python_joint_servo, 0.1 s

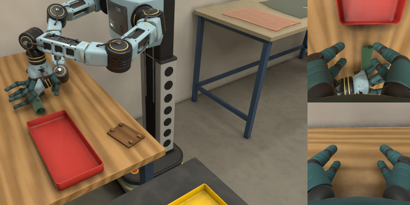R joints 87 -4 -129 73 11 -71 -144, 646 34 41, 98 -1 -22, -1 -100 0, 80, tips 19 -48 131, 19 48 131, -19 48 131, -19 -48 131. L joints 80 36 -73 84 81 -100 -135, 537 181 101, 0 0 -100, 100 -1 0, 53, tips 19 35 131, 19 -34 131, -19 -34 131, -19 35 131. Torso joints 679. Base. Camera 706 1212 685, -46 -70 -55, -84 55 0
right.servo_j([1.511, -0.077, -2.246, 1.272, 0.190, -1.245, -2.516])
right.gripper.move(0.080)
right.move_thumb(0.019, -0.048, 0.131)
right.move_index(0.019, 0.048, 0.131)
right.move_middle(-0.019, 0.048, 0.131)
right.move_ring(-0.019, -0.048, 0.131)
left.servo_j([1.402, 0.636, -1.281, 1.471, 1.414, -1.739, -2.349])
left.gripper.move(0.053)
left.move_thumb(0.019, 0.035, 0.131)
left.move_index(0.019, -0.034, 0.131)
left.move_middle(-0.019, -0.034, 0.131)
left.move_ring(-0.019, 0.035, 0.131)
torso.move(0.679)
base.move(0.000, 0.000, 0.000)

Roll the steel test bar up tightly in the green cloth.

right.servo_j([1.543, -0.061, -2.237, 1.315, 0.194, -1.265, -2.525])
right.move_thumb(0.019, -0.049, 0.131)
left.servo_j([1.402, 0.637, -1.281, 1.474, 1.414, -1.739, -2.347])
left.move_index(0.019, -0.035, 0.131)
left.move_middle(-0.019, -0.035, 0.130)
